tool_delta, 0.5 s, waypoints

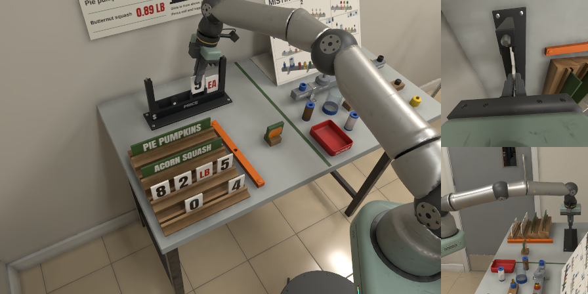R -48 683 848, -22 97 -13, 48 0 -88, 4. Camera 807, 3 77 64, 100 -4 0

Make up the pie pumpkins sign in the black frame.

R503500511500500500496
